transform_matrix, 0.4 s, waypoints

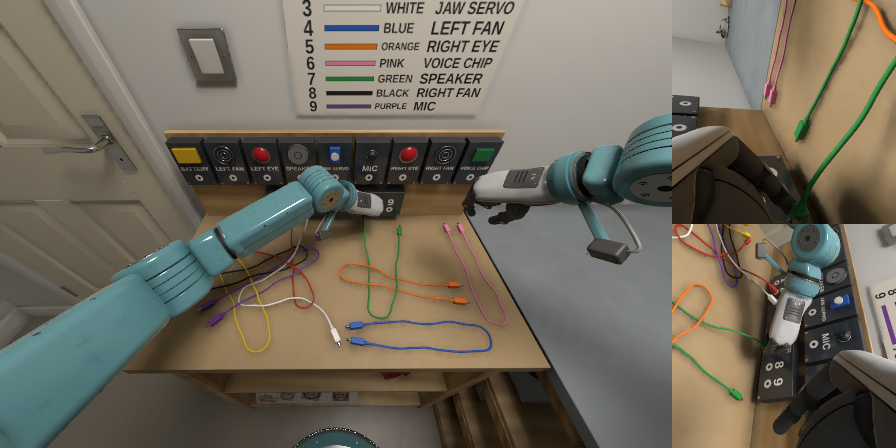R 490 -272 194, 35 -24 -91, 57 82 0, 11, tips 15 29 124, 15 66 126, 6 43 74. L 640 -73 59, 60 2 -80, -3 100 0, 0, tips 16 -37 124, 16 -58 125, 6 -35 72. Base. Head 0 46. Camera 177 0 494, 70 0 -72, 0 -100 0
right matrix: -0.746 0.569 0.347 0.490 0.515 0.822 -0.242 -0.272 -0.423 -0.002 -0.906 0.194; gripper: 0.011; thumb: 0.015 0.029 0.124; index: 0.015 0.066 0.126; middle: 0.006 0.043 0.074
left matrix: -0.798 -0.032 0.602 0.640 -0.027 0.999 0.018 -0.073 -0.602 -0.002 -0.798 0.059; gripper: 0.000; thumb: 0.016 -0.037 0.124; index: 0.016 -0.058 0.125; middle: 0.006 -0.035 0.072
base: 0.000 0.000 0.000
head: 0.000 0.801

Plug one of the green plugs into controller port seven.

right matrix: -0.746 0.569 0.346 0.490 0.515 0.822 -0.242 -0.272 -0.422 -0.002 -0.906 0.194; thumb: 0.015 0.028 0.124; middle: 0.006 0.044 0.074
left matrix: -0.795 0.041 0.605 0.652 0.030 0.999 -0.028 -0.066 -0.606 -0.004 -0.796 0.059; thumb: 0.017 -0.048 0.119; index: 0.018 -0.047 0.121; middle: 0.005 -0.035 0.072
head: 0.002 0.801
